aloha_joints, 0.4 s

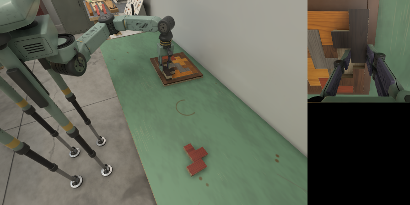R joints -53 95 82 104 83 96 44, 719 4 65, 0 0 -100, -100 10 0, 35. Torso joints 561. Base. Camera 364 -682 598, 24 62 -75, 92 -39 -2
[-0.919, 1.666, 1.437, 1.813, 1.447, 1.680, 0.761, 0.29, 0.561, 0.000, 0.000, 0.000]

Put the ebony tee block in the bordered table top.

[-0.922, 1.650, 1.453, 1.818, 1.462, 1.664, 0.765, 0.01, 0.561, 0.000, 0.000, 0.000]
